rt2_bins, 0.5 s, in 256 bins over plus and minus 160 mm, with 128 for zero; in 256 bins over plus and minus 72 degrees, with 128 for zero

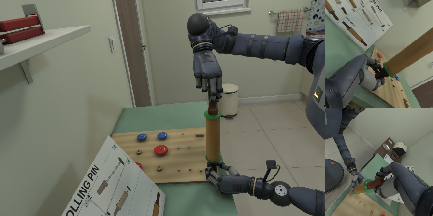R 435 14 338, 1 -1 -100, -24 97 -1, 17, tips 14 29 124, 24 61 125, 7 61 125, -10 40 58, -21 39 53. L 436 18 61, 56 -83 -5, -83 -56 -2, 17, tips 15 -28 124, 24 -60 125, 6 -61 125, -10 -43 56, -22 -42 50. Base. Camera 447 639 629, 21 -87 -45, -98 -17 -11

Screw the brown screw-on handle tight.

0 128 128 128 129 128 31 249 130 132 125 128 126 127 128 126 127 127 129 127 128 129 127 128 128 128 128 128 128 248 128 128 128 128 128 128 128 128 128 128 128 128 128 128 128 128 128 128
